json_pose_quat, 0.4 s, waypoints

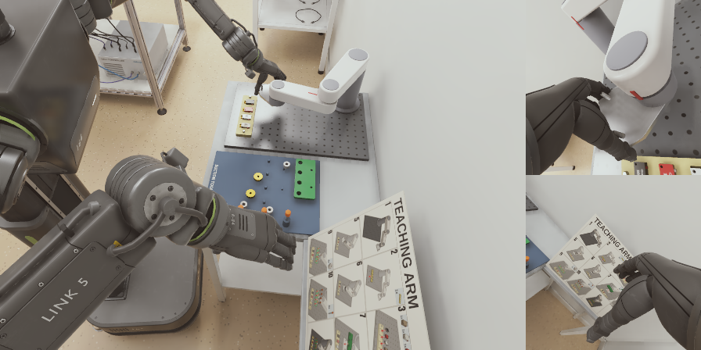R 444 -300 355, 1 0 -100, 100 0 1, 81, tips 13 -10 103, 18 89 104, 3 90 105, -11 90 102, -24 88 86. L 522 348 87, -1 -1 -100, -95 -31 1, 76, tips 11 4 105, 20 -86 103, 6 -84 105, -11 -74 102, -23 -76 91. Base. Camera 439 -487 807, 5 57 -82, 100 -5 2
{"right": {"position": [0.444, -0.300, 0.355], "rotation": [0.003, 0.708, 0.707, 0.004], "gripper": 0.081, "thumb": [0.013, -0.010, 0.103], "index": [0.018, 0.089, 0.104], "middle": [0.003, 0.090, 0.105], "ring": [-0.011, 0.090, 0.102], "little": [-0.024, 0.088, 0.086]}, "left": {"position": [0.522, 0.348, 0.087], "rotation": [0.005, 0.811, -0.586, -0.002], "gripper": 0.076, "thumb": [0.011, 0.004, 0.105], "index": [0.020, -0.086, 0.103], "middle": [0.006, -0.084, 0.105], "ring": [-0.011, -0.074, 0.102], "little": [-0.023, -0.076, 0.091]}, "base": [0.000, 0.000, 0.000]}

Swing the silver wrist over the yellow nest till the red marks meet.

{"right": {"position": [0.443, -0.300, 0.355]}, "left": {"position": [0.508, 0.345, 0.086], "rotation": [0.001, 0.868, -0.497, -0.001], "gripper": 0.062, "thumb": [0.017, -0.046, 0.100], "index": [0.017, -0.051, 0.103], "middle": [0.004, -0.062, 0.104], "little": [-0.023, -0.076, 0.092]}, "base": [0.000, 0.000, 0.001]}
